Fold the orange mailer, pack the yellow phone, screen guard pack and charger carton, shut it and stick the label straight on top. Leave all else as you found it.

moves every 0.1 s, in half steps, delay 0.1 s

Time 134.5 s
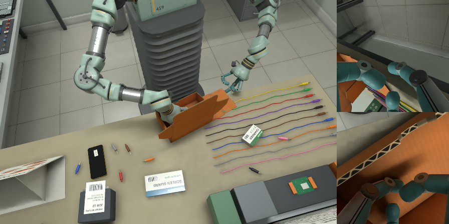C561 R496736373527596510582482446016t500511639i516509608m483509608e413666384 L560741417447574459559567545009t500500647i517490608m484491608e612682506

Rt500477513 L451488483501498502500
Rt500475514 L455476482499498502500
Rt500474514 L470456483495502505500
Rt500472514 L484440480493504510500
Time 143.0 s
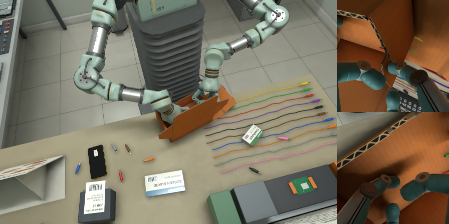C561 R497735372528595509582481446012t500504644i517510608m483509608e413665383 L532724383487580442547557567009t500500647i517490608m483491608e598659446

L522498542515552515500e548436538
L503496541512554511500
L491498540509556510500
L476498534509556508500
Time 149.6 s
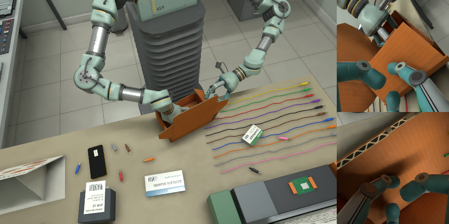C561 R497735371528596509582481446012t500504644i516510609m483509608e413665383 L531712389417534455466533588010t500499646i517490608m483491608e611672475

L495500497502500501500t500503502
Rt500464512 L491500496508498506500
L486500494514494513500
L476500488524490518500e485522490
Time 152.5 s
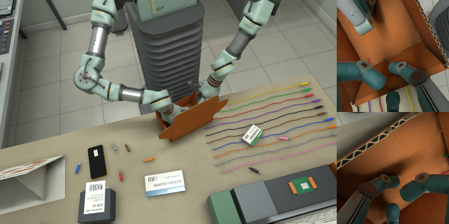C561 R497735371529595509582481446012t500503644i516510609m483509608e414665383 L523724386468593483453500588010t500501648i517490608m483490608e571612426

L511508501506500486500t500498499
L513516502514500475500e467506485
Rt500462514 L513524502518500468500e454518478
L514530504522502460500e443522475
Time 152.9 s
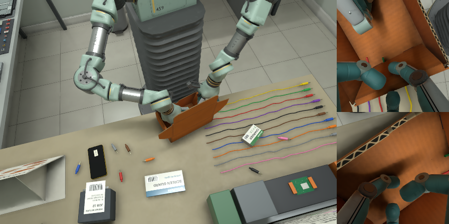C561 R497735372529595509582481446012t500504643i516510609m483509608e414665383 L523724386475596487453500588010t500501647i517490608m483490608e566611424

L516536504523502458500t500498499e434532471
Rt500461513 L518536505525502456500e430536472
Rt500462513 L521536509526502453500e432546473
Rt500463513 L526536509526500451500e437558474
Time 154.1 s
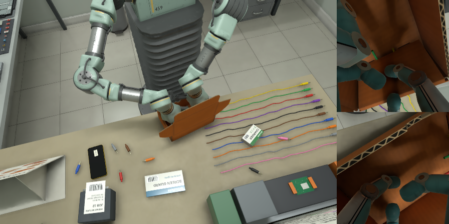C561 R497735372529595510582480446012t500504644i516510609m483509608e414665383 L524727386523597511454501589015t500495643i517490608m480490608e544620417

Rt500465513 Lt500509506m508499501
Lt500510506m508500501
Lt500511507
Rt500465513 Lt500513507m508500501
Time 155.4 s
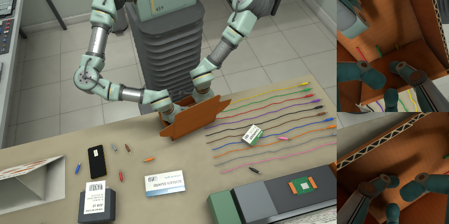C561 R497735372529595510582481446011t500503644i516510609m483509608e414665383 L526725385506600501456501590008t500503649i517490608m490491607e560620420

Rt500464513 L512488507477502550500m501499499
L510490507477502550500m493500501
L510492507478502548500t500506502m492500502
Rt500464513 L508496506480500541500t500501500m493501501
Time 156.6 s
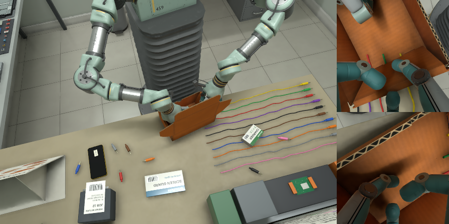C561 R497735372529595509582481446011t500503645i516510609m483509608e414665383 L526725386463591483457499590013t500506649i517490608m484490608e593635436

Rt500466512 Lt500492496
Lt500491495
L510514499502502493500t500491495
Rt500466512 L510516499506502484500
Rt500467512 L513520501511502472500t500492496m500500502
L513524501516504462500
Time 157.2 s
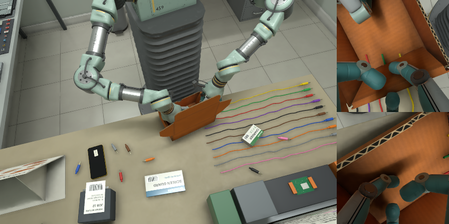C561 R497735372529595509582481446011t500503644i516510609m483509608e414665383 L526725386465592484456499590010t500501647i517490608m484490607e591634435

L515526500519504457500m500501503
L515528500522504452500t500493497e412490446
L517530501523502450500e411502450
L522534504525502447500m503500503e412520454
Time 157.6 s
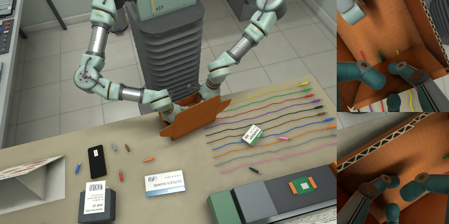C561 R497735372529595509582481446012t500504644i516510609m483509608e414665383 L526726386486599493457500590013t500500646i517490608m478490607e577628426

L526534505526502447500m507502502e411532459
L531534506525502447500t500495498m507501503e411530463
L535532507522500454500m508501503e425534469
L533530507518500462500t500497499e443538481
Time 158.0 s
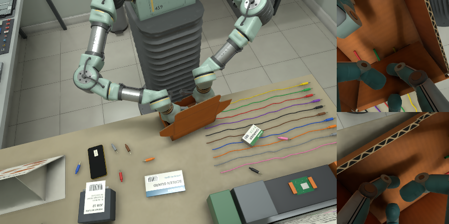C561 R497735372529595510582480446012t500504644i516510609m483509608e414665384 L526726386508600503458500591014t500497645i517490608m479490608e567629421

L536530509515500473500t500498500m509501502e466540489
L534528509510500483500t500500501m509501501e486536496
Lm508499501e498528499
Lm508499501
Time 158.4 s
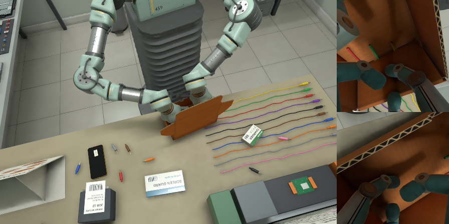C561 R497735372529595510582481446012t500504644i516510609m483509608e414666383 L527727386523597510458501591015t500495644i517490608m480491609e559631419

Lt500502502m509500500
L529526508t500503502m509500500
Lm509500500
Lt500504503m509500499
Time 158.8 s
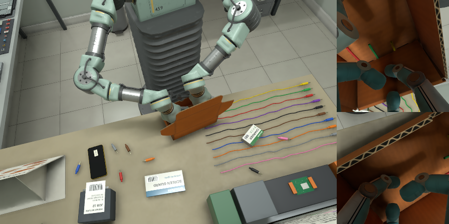C561 R497735372529595510582481446012t500504644i516510609m483509608e414666383 L527727386525596509458502591013t500495644i517490608m483491609e558632419

Lt500505503m509500499
Lt500506503m509500499
L529526508t500507504
L530518504506504500500t500508504
L533512499506508500500t500509505
L532504497t500510505m510500498
L530498498504508499500t500509505m509498498
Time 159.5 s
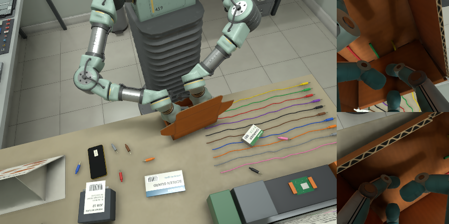C561 R497735372529595510582481446012t500504644i516510609m483509608e414666383 L528726386525596509459502591010t500497645i517490608m484493609e559631419

L531496500504504499500t500509505
L528494504
L529492506m503497500
L527492509t500504502m501497500
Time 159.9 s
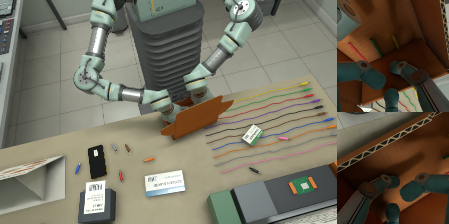C561 R497735372529595510582481446012t500504644i516510609m483509608e414666383 L530725385525597509461501592007t500502648i517490608m491491607e560630419

L524492510m500497500
Lt500503501m496501500
Lt500502501m494502501
Lt500501500m493502501
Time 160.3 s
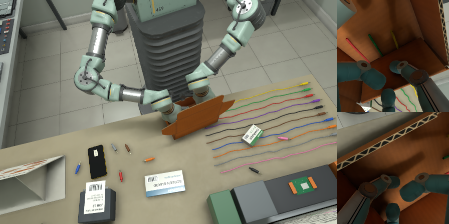C561 R498735372529595510582481447012t500504644i516510609m484509608e414665383 L531724385524597510461500592008t500503648i517490608m490490607e561630420

Lm495500501
Lt500501500
L516498504t500499500
hold
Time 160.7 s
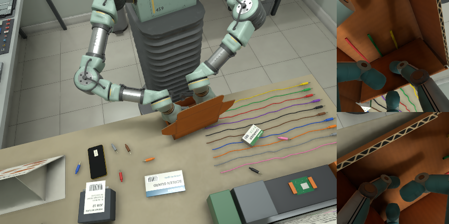C561 R498735372529595510582481447012t500504644i516510609m484509608e414665383 L531725386524597510461500592011t500502648i517490608m484490608e561630420

Rt500465513 L516498504t500499500
L516506504t500499499
L516514504500502500500t500499499
L518524503t500498499
L518530503
Rm500501500
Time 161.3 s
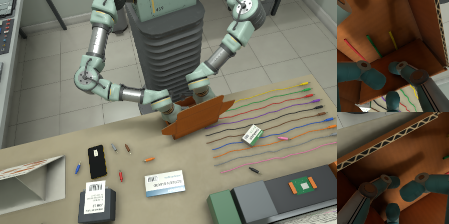C561 R498735372529595510582481447012t500504644i516510609m484509608e414666383 L531725386524597510462500592010t500500647i517490608m484490608e561630420

hold
L518518503
Lt500503502
Rm499499499
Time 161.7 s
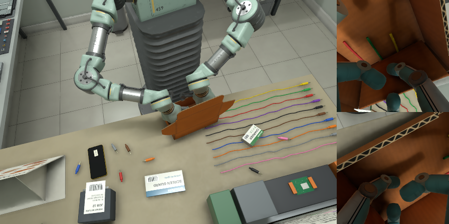C561 R497735372529595510582481447012t500504644i516510609m484511608e414666383 L531727386524597509462501593011t500498645i517490608m482491606e561632420

Lm502500502
Lt500504502
Rm499499500 Lt500504503m502500503
L516514504501500502500t500505503
Rm499499501 L515504502498500509500m503500503
L515494502494500516500t500505503m503499504
L515486502489500528500t500505503
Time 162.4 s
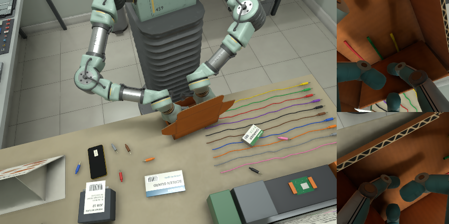C561 R497735372528595510583481447012t500504644i516510609m484510608e414666383 L531727386522597508462501593010t500499646i517490608m483491606e562632420

L516480504486502537500t500505503m502498505
L516480504482502547500m500498505
Rt500465513 L514484506481500549500
L512488507480500547500m498500499
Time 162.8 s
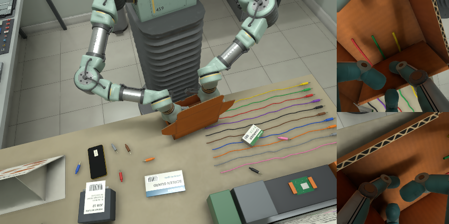C561 R497735372528595510583481447012t500504644i516510609m484509608e414665383 L532725385503600501462500593010t500502648i517490608m485490611e574632424

Rm499500501 L510492506483500542500m498501497
L509502504486500531500t500501500
L509512504491502521500
L509524504496502509500t500500499
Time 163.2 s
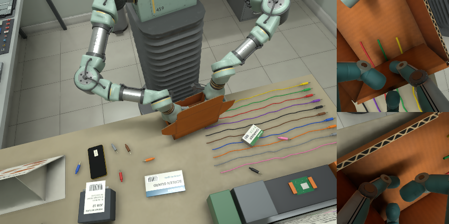C561 R497735372528595510583481447012t500504644i516510609m484509609e414665383 L532724385483598493462500592011t500502648i517490608m484491609e588636432

L510534506500502500500t500500499
L512538505506502486500t500500499
L514534504509502474500
Rm499500500 L516532506515502465500t500501501
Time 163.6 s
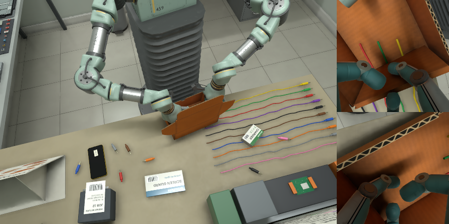C561 R497735372528595510583481447012t500504644i516510609m484509609e414665383 L531726385485599494462500592010t500500646i517490608m483491605e587638432

L517530508519502457500m500500502
Rt500464513 L519528507520502453500
L523528508521502450500m502500503
L527526509520502453500
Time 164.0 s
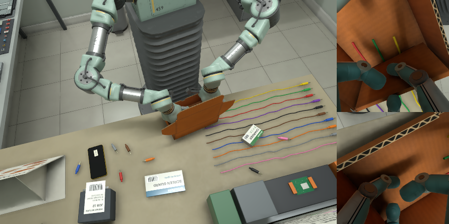C561 R497735372528595510583481447012t500504644i516510609m484510609e414666383 L531727386505600502462500593013t500498645i517490608m481491604e574634424

Rm499500499 L531524508518500460500t500504503m503499504
L531522508513500471500m504499504
Lt500505504m504499504
Rm498499500 Lt500506505m505498505
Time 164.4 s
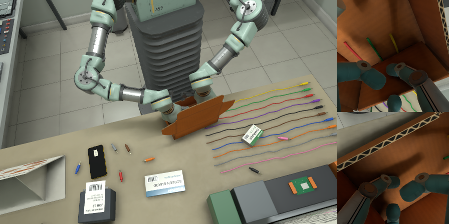C561 R497735372528595510583481447012t500504644i516510609m484510607e415666383 L531727386520598508463501593014t500497645i517490608m479490606e565632421

Lt500507505
Lt500508505m506498506
Rm499499501 Lt500509505
Lm507497506
Lt500510505
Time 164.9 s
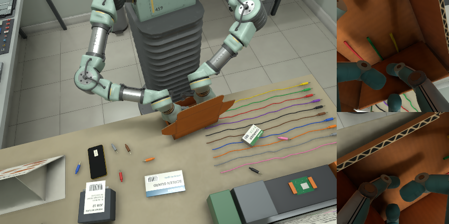C561 R497735372528595510583481447012t500504644i516510609m483509608e415666383 L531727386521597507463501593013t500497646i517490608m480491607e564632420

Lm508497506
Lt500510505m509497507
Rm499500501 L532522510t500511505
L530514510m508496507
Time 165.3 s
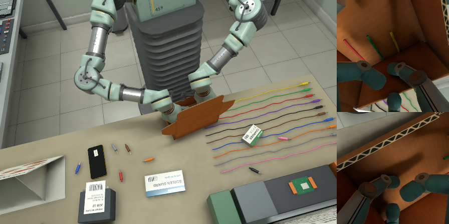C561 R497735372528595510583481447012t500504644i516510609m483509608e415666383 L532727386522597507463502593010t500499646i517490608m483492606e564632421

L528504511m507495508
L529494513
Rm499500500 L529488513m506494508
L529488513m506493507
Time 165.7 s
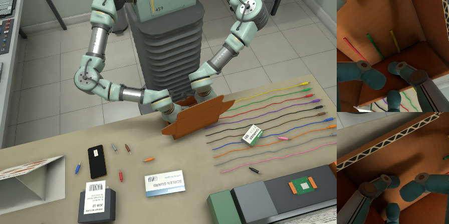C561 R498735372528595510583481447012t500504644i516510609m483510609e414665383 L532726386521597507462502593009t500501647i517490608m485492609e565631421

Lm505494506
Lm502495503
L523500508t500506503m501496502
L523508508t500505502m500496503
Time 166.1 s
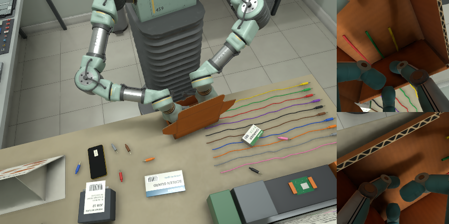C561 R498735373528595510583481447012t500504644i516510609m484510609e415665383 L533725386521597508462501593009t500503648i517490608m489487613e565630421

Rm498499499 L523516506t500504502m499498503
Rt500463513 L521524507m498499502
L521530507t500503502m497500501
L521530507t500503501m496500501
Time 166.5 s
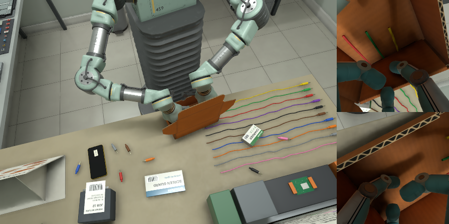C561 R498735373528595510583481447012t500504644i516510609m483509607e415665383 L533725386522597508462501593010t500502648i517490608m489486612e565630421

Lt500503501m497502501
Rm499500501 L521526507t500503501m496502502
Lt500502502m495502502
Lm495502503
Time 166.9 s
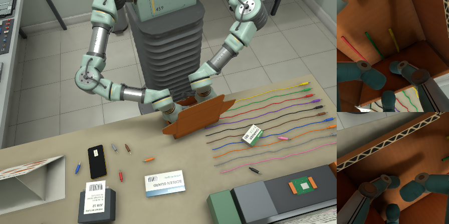C561 R498735373528595510583481447012t500504644i516510609m483510608e415666383 L533726386523597508462501593011t500502647i517490608m487487607e564632420

Lt500501501m495502503
Lm496503504
Lt500502501m497504504
L519514507m497504504
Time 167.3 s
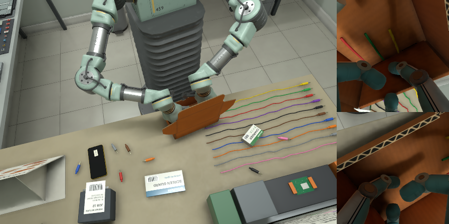C561 R498735373528595510583481447012t500504644i516510609m483510608e415666383 L533727386523597508463501593011t500501647i517490608m483489607e564632420

Rm499499501 L516502504500500506500t500502502m498504504
L510488499496502514500t500501502
L503464495491506526500m500502505
R481528497 L496440495487510535500t500501501
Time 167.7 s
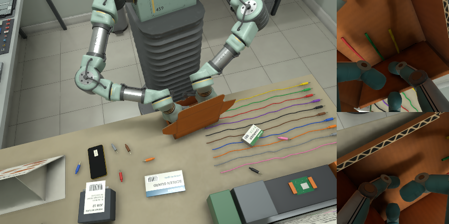C561 R498735373528595510583481447012t500504644i516510609m483509609e415666383 L533727386520598508463500593010t500501648i517490608m482493608e565632421

R488524493t500462513 L491416496485516542500t500501500m500499503
R496520487m499500500 L490404501483524542500t500501500m502498498
R504522476 L496404509484532540500m502498497
R504524463m500501500 L507410519485538533500t500498499
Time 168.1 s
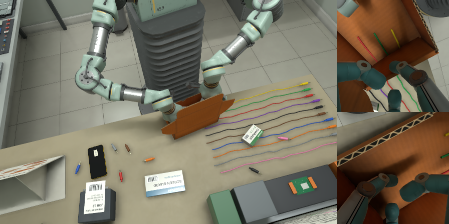C561 R499734371528595510582481446011t500497646i516510609m483509609e415665383 L532714386498600499473501596011t500503649i517490608m483491610e581626428

R499528452t500468511 L519420530485544527500t500497498
R495528447t500468510m501501500 L529428537483548521500
R498520455t500470509 L535434544484550517500t500499499
R500508471t500473508m500502500 L539440549483550515500
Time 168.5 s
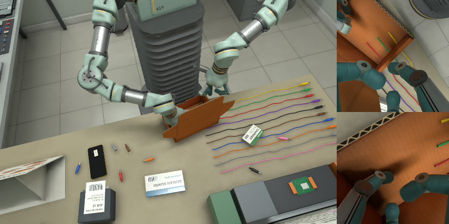C561 R500733366528595511582482446014t500492649i516510609m484508608e419664382 L535702391484598492496507600010t500500647i517490608m483491609e595624438

R499492484t500475508m499502500 L540446553484552511500
R499474496t500478507 L542452561484552509500
R497448505t500482506m498503500 L546456568483552505500
R496420514t500487503m498503501 L548458576482552503500
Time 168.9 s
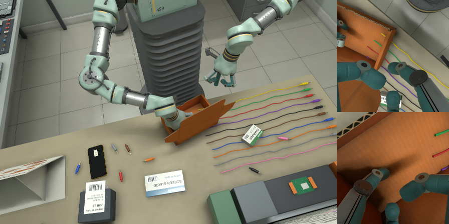C561 R501730363526596511582484445025t500476656i516510609m484509608e419662381 L541695398476597490521516596009t500500647i517490608m483491609e606624450

R494390514t500506499 L555460584481552499500
R487372514t500522493m500500501 L559464591483552499500
R466370512t500521493m500499500 L567468597482552497500
R439382511501504502500t500518493 L570474599484550496500
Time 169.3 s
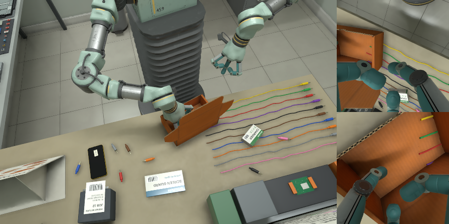C561 R499714365526596510582483446016t500490651i516510609m483510609e416652379 L550689411473595487546525585009t500500647i517490608m483491609e617624466

R406412514502514506500t500510495 L566482594486544496500
R380442517501524510500 L556488582488536495500
R364470520501532512500 L537494558493524498500
R356486520500536515500 L520496534
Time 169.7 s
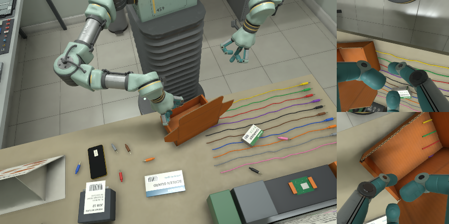C561 R484703367523597508578486438010t500500647i516510609m483510608e402643381 L559687423472595486563529572009t500500647i517490608m483491609e623626483

R354496519500538515500
R352500519501540516500
R351500517500540515500
R352498519500540515500
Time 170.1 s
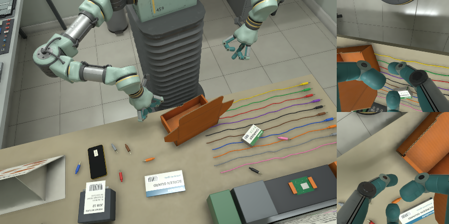C561 R462702370517598504564491424010t500500646i516510609m483510608e385639390 L560687425472595486565529570009t500500647i517490608m483491609e624626485

R352500521500538515500
R352500521501538516500
R354500521501538516500
R355500518501540516500
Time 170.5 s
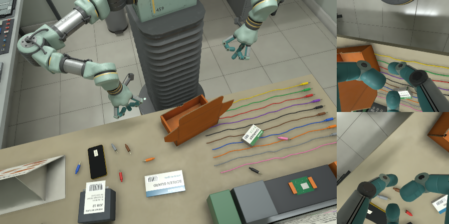C561 R443702372511599501550495414010t500500646i516510609m483510608e373637399 L560687425472595486565529570009t500500647i517490608m483491609e624626485

R362500518500538515500
R370498518499534513500
R388498517501530512500
R408498514501524510500
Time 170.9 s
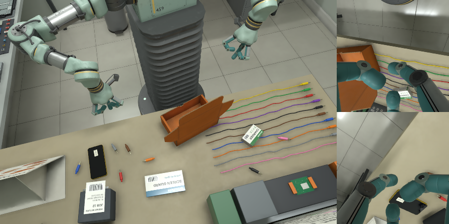C561 R420703375503600500532498405010t500500646i516510609m483510608e359635415 L560687425472595486565529570009t500500647i517490608m483491609e624626485

R438498509
hold
R487498504501504502500
hold
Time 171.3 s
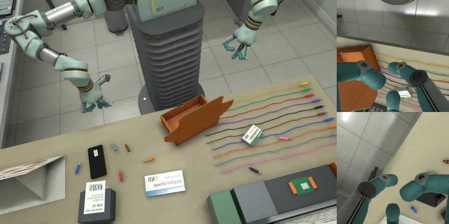C561 R412703376501600500525500403010t500500646i516510609m483510608e357635419 L560687425472595486565529570009t500500647i517490608m483491609e624626485

hold
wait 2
L501498504
L502498506
hold
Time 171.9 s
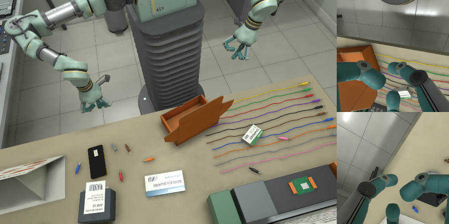C561 R412703376500600500525500403010t500500646i516510609m483510608e356635419 L560687425472595486565529571009t500500647i517490608m483491609e624626485

L502496506
hold
hold
L501498504
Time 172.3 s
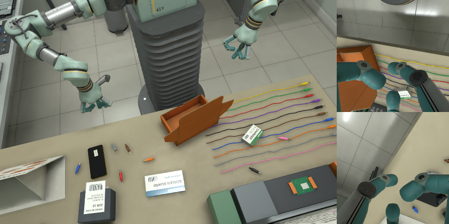C561 R412703376500600500525500403010t500500646i516510609m483510608e356635419 L560687425472595486565529571009t500500647i517490608m483491609e624626486

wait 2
Rt500492504i502501508m499501508
Rt500467508i514507527m487507527
Rt500443507i536520538m465520538
Rt500435499i550529529m451529529
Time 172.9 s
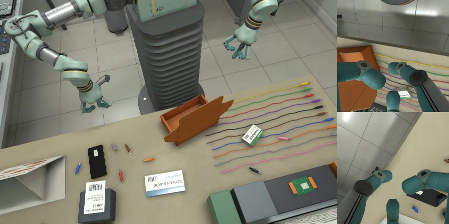C561 R412703376500600500525500403031t500481653i522513626m477513626e356635419 L561687425472595486565529570009t500500647i517490608m483491609e624626486

Rt500448492i539523513m461523513
Rt500470492i524514500m477513501
Rm490505498
hold
